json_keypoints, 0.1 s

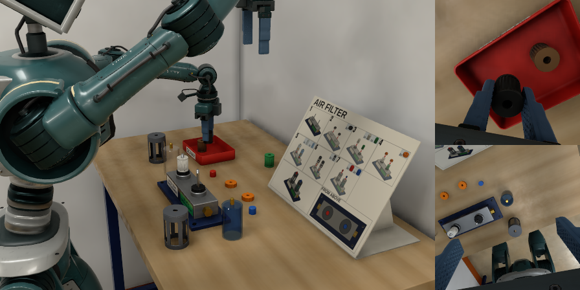R 479 -27 477, 0 0 -100, 0 -100 0, 110. L 476 497 81, 0 0 -100, 54 84 0, 31. Base. Camera 156 -1096 674, 20 91 -36, 98 -22 -1
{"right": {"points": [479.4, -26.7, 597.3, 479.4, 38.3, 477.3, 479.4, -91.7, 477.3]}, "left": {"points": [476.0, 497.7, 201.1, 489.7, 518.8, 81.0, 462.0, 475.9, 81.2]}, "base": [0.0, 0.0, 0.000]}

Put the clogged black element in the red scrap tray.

{"left": {"points": [476.3, 495.5, 188.8, 481.5, 503.5, 68.8, 470.7, 486.7, 68.9]}, "base": [-0.1, -0.1, 0.000]}
